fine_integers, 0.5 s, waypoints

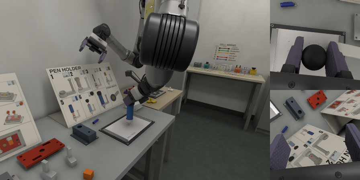R 363 34 341, 21 74 -64, 80 24 55, 94. L 175 135 142, 52 -50 -69, -69 -72 0, 38. Base. Camera 243 810 418, -13 -94 -31, -99 11 6
36315,3372,34094,-13418,-23042,-12194,9400,17486,13502,14174,24530,-9882,10447,3803,0,0,0

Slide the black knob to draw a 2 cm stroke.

36311,3400,34104,-13421,-23041,-12194,9400,16943,13988,14046,24946,-9285,10598,83,-3,-10,0
